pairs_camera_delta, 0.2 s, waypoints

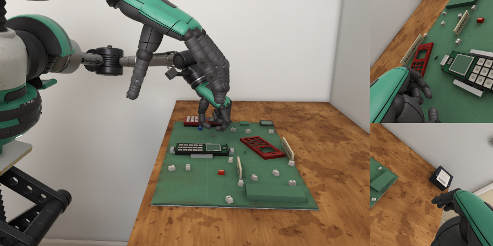R -13 -43 490, 0 95 31, 100 2 -6, 96, tips 15 -12 123, 21 106 124, 4 106 125, -13 107 122, -28 104 102. L 83 24 1013, 0 96 30, -83 -17 54, 8, tips 17 -29 106, 18 -60 107, 6 -43 72, -10 -40 65, -21 -40 58. Base. Camera 365, 0 -95 -31

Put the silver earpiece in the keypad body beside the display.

R: position x=+0 y=+0 z=+0 | L: position x=+0 y=+3 z=+22 rotation rx=+0.6 ry=-13.3 rz=-4.4 grip=-1 thumb thumb_x=+1 thumb_y=-2 thumb_z=+0 index index_x=-1 index_y=-2 index_z=+0 middle middle_x=+0 middle_y=+0 middle_z=+2 ring ring_x=+0 ring_y=+1 ring_z=+0 little little_x=+0 little_y=+0 little_z=+1 | base forward=+0 left=+1 turn_left=+0.0
